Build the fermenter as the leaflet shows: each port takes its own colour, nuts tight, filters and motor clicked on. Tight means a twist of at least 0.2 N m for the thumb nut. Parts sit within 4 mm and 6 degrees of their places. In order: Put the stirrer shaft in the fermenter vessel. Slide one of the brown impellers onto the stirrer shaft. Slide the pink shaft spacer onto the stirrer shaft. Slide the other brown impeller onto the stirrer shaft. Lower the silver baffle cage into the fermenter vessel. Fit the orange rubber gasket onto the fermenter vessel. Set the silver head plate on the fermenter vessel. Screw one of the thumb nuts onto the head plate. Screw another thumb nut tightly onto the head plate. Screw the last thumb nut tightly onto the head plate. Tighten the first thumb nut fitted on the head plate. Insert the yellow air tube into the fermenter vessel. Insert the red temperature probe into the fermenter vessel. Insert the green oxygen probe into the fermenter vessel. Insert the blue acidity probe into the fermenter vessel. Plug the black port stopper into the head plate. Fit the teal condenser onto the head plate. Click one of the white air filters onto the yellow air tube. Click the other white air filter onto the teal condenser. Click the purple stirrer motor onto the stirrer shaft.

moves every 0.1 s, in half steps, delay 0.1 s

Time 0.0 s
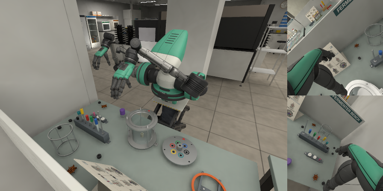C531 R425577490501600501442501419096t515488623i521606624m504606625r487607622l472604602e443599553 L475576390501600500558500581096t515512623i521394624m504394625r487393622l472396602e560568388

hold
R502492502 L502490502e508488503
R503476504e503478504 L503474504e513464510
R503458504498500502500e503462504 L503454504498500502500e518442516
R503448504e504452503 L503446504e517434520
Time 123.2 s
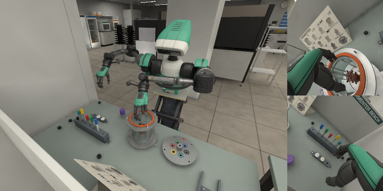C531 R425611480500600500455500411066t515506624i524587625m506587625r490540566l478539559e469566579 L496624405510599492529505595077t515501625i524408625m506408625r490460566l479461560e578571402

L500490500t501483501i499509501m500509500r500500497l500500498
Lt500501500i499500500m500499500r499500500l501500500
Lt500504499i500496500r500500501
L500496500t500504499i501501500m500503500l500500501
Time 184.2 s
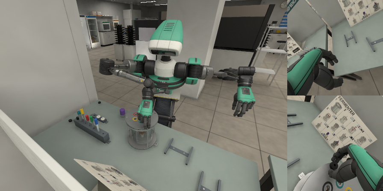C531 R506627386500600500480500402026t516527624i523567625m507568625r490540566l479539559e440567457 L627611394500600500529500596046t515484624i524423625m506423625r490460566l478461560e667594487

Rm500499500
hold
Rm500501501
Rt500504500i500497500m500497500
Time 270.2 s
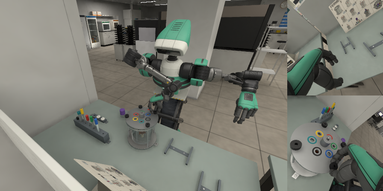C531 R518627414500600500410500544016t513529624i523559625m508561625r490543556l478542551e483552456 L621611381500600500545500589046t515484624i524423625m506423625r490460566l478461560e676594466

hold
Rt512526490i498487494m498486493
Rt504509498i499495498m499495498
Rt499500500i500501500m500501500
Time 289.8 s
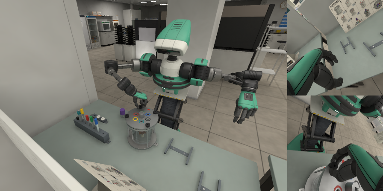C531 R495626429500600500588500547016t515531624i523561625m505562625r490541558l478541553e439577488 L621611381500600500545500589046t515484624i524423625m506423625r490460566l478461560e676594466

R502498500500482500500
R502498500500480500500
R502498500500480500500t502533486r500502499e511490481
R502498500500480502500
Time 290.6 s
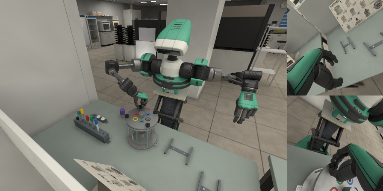C531 R495626429500600500577500564016t516531624i523561625m505562625r490543556l478542551e441576483 L621611381500600500545500589046t515484624i524423625m506423625r490460566l478461560e676594466

Rt501525491i498488496m500489495
Rt500509498i499496499m500496499
Rt500499500i500501500m500501500
Rt500499500i500501500m500501500
Rt500499500i500502500m500502500
Rt500499500i500502500m500502500
Rt500496500i500506500m500506500r500499501l500499501
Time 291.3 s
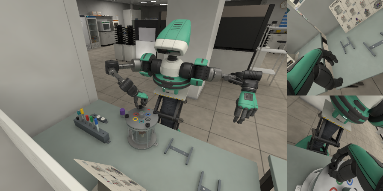C531 R495626429500600500576500565021t516527625i523563625m505563625r490543556l478542551e441576483 L621611381500600500545500589046t515484624i524423625m506423625r490460566l478461560e676594466

Rt499495499r500499502l501498503
Rt499497499m501504500r500498506l501498505
Rr500499504
Rt500501500
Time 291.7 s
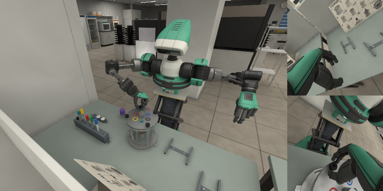C531 R495626429500600500576500565031t515523624i523569625m505569626r490542559l479540554e441576483 L621611381500600500545500589046t515484624i524423625m506423625r490460566l478461560e676594466

Rr500498503l500500502
R500500500500494500500r500498503
R500500500500466500500r500499503l500500502
R500500500500440500500l500500502
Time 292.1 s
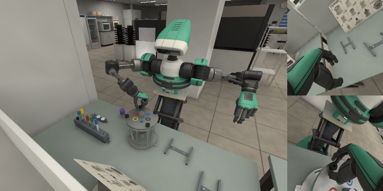C531 R495626429500600500573500568030t515524624i523569625m506570626r491539564l479539557e442576483 L621611381500600500545500589046t515484624i524423625m506423625r490460566l478461560e676594466

R500500500500454502500r500501502
R502498500500482502500
R500498502500496500500
hold
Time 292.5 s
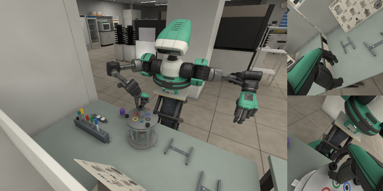C531 R495626429500600500553500585030t515524624i523569625m506570626r491540566l478539559e445577477 L621611381500600500545500589046t515484624i524423625m506423625r490460566l478461560e676594466

hold
R474500511t500502500i500498500m500497500
R457500521t500503499m500498499e480496532
R479500523t501509498i500495499m500495498r499500498l501500499e484494526
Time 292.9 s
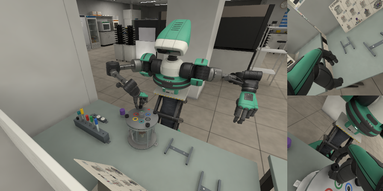C531 R492626430500600500553500585028t515525624i523568626m506568626r491540566l478539559e444577478 L621611381500600500545500589046t515484624i524423625m506423625r490460566l478461560e676594466

R520500517t500501500i500499500m500499500r499500500l501500501
R551500493t500504499i500497499m500497499r500500499l500500499
R562500470t499497501i500502500m500501501r500500501l500500501
R546498454t494498501r500500501
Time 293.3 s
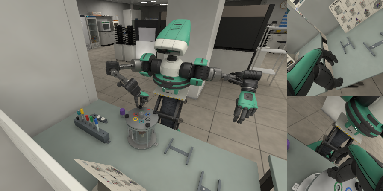C531 R496626432500600500553500585023t524527624i523565625m506565624r490540565l479539559e443577480 L620611381500600500545500589046t515484624i524423625m506423625r490460566l478461560e676594466

R524500457t491503501e529496461
R483500480t495504500e505494495
R449498507t499501499
R437498532t499501499
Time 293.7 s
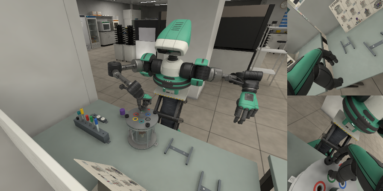C531 R498626425500600500553500585026t515526625i523569625m506566625r490540566l479539560e448576473 L621611381500600500545500589046t515484624i524423625m506423625r490460566l478461560e676594466

R446500545i501495500
R483502540
R523500521
R553498493e518492472
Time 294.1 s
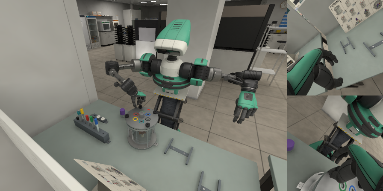C531 R491626433501600500553500585025t515527624i524567626m506567625r490540566l479539560e442577482 L620611381500600500545500589046t515484624i524423625m506423625r490460566l478461560e676594466

R562498470e533492452
R546498456e535496452
R522500458
R478500481t497504500
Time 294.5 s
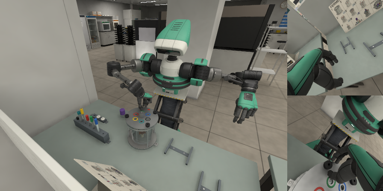C531 R500626426500600500553500585027t516525624i524567626m506567625r490540566l479539560e447576474 L621611381500600500545500589046t515484624i524423625m506423625r490460566l478461560e676594466

R447498507t499501500
R437498532t500500501
R448500544t501500500e467498548
R483502538i500497499e479494534
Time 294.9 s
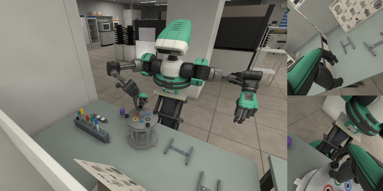C531 R492626429501600500553500585028t514527625i524568626m506571626r490540566l479539560e445577477 L621611381500600500545500589046t515484624i524423625m506423625r490460566l478461560e676594466

R523500523
R553500495
R562498470
R546498456t495501500
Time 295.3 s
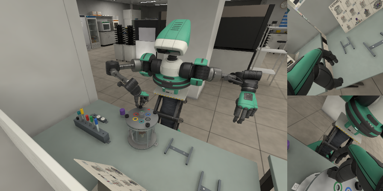C531 R496626432500600500553500585028t524524625i524566625m506567625r490540566l479539560e443576480 L620611381500600500545500589046t515484624i524423625m506423625r490460566l478461560e676594466

R522500456t492506499
R479500479t496505499e505492495
R447498505t499501500
R439498532
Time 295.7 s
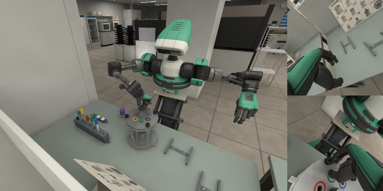C531 R498626425501600500553499585026t515527624i524569626m506567625r490540566l479539560e448576473 L621611381500600500545500589046t515484624i524423625m506423625r490460566l478461560e676594466

R448500546
R481502540
R521500523
R553498493
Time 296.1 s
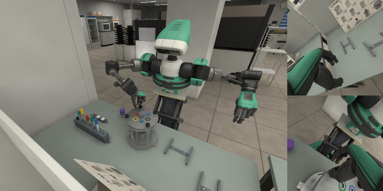C531 R491626433501600500553500585025t515527625i524567625m506567625r490540566l479539560e442577482 L620611381500600500545500589046t515484624i524423625m506423625r490460566l478461560e676594466

R565498468e533494452
R546500456
R520500458t492507498
R476498481500500500500t497504499
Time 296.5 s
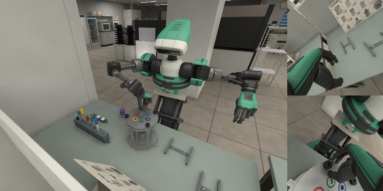C531 R500626426500600500553500585027t516525625i524567625m506567625r490540566l479539560e447576474 L621611381500600500545500589046t515484624i524423625m506423625r490460566l478461560e676594466

R447498507t500501500
R439500532e468498544
R448500546e465498552
R483500538e480496532
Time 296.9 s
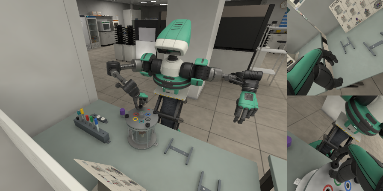C531 R492626429500600500553500585027t515527625i524568625m506571626r490540566l479539560e445577477 L621611381500600500545500589046t515484624i524423625m506423625r490460566l478461560e676594466

R523500521
R553500493
R562500470
R546498458
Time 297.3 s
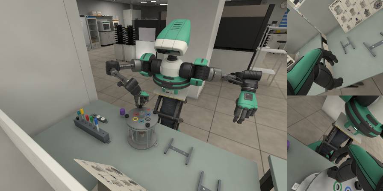C531 R496626431499600500553500585028t523523625i524567625m506567625r490540566l479539560e444576479 L620611381500600500545500589046t515484624i524423625m506423625r490460566l478461560e676594466

R522500458
R479498479t496504499e505494495
R447500507t499501499e483494522
R439498532e468498544
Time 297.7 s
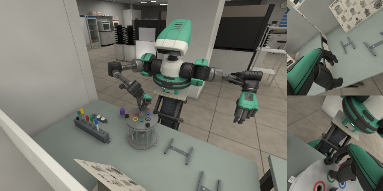C531 R498626425500600500553499585026t514527624i524569626m506567625r490540566l479539560e449576473 L621611381500600500545500589046t515484624i524423625m506423625r490460566l478461560e676594466

R448500546e465500552
R481500540
R521502523
R553500493
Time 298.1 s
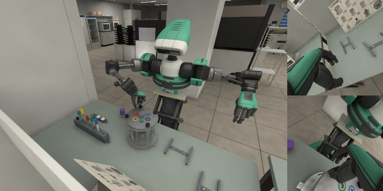C531 R491626433500600500553500585025t514527624i524567625m506567625r490540566l479539560e442576482 L620611381500600500545500589046t515484624i524423625m506423625r490460566l478461560e676594466

R563498468
R546498456t496501500
R522500458t492507499e529496461
R479498479t497504500e505494495
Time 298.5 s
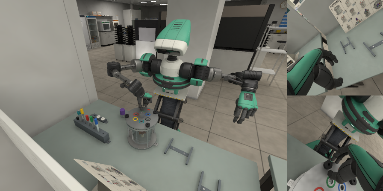C531 R500626426500600501553500585027t516525624i524567625m506567625r490540566l479539560e447577474 L621611381500600500545500589046t515484624i524423625m506423625r490460566l478461560e676594466

R447498507t499501500e480498526
R439500534e465500548
R448500546t501500500
R481500538
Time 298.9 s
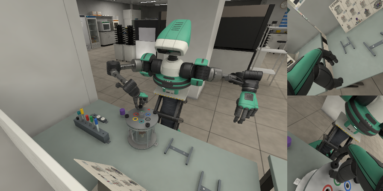C531 R492625429500600500553500585027t514527624i524568625m506570626r490540566l479539560e445576477 L621611381500600500545500589046t515484624i524423625m506423625r490460566l478461560e676594466

R521500521
R553500493
R564498470
R546498458t495501500e535494452
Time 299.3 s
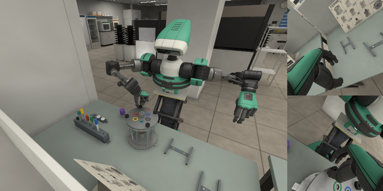C531 R496626431500600500553500585028t523523625i524567625m506567625r490540566l479539560e444576479 L620611381500600500545500589046t515484624i524423625m506423625r490460566l478461560e676594466

R520500458
R479498479t497504499
R451500504t500501500
R465498522
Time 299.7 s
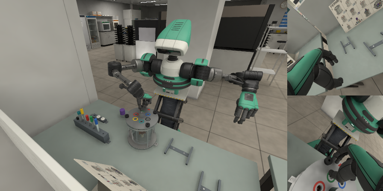C531 R498625425500600500553499585026t514527624i524569626m506567625r490540566l479539560e449576473 L621611381500600500545500589046t515484624i524423625m506423625r490460566l478461560e676594466

R491498525
R504498517i499495499
hold
Ri499500500
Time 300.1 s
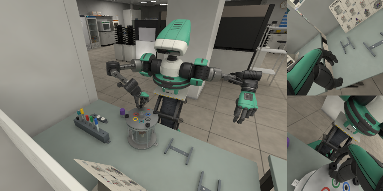C531 R495625429500600500553500585025t515527625i524566625m506567625r490540566l479539560e445576477 L621611381500600500545500589046t515484624i524423625m506423625r490460566l478461560e676594466

Ri500501500
R496500503
R474502511e490494517
R457502521
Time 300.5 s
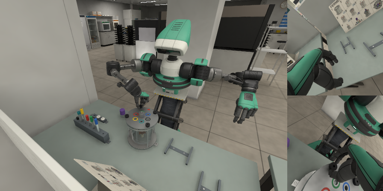C531 R495625429500600500553500585025t515527625i523567625m506567625r490540566l479539560e445576477 L621611381500600500545500589046t515484624i524423625m506423625r490460566l478461560e676594466

R481500524
R522500517
R553500493
R563500468
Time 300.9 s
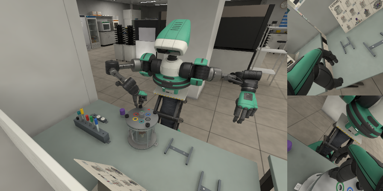C531 R493625433500600500553500585026t516526625i523567625m506567625r490540566l479539560e443576481 L620611381500600500545500589046t515484624i524423625m506423625r490460566l478461560e676594466

R546500456e535494452
R522500458t492507498
R479498479t497504499
R447498507t499501500
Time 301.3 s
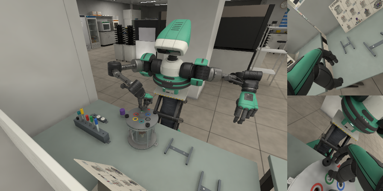C531 R500626425500600501553500585025t515527624i523567625m506567625r490540566l479539560e449576473 L621611381500600500545500589046t515484624i524423625m506423625r490460566l478461560e676594466

R437498532
R448500546i501494500
R483502538i500496500e480496532
R523502521i500499500e497490506
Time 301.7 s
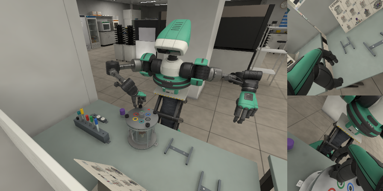C531 R490625431500600500553500585025t515527625i524567626m506568626r490540566l479539560e443577480 L621611381500600500545500589046t515484624i524423625m506423625r490460566l478461560e676594466

R553500493
R562498470
R546498458
R520500458t492507498
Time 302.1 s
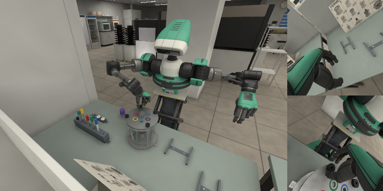C531 R499625429500600500553500585030t519521626i524566625m506567625r490540566l479539560e446576477 L620611381500600500545500589046t515484624i524423625m506423625r490460566l478461560e676594466

R479498479
R447498507t500501500
R439500532e468496544
R448502546
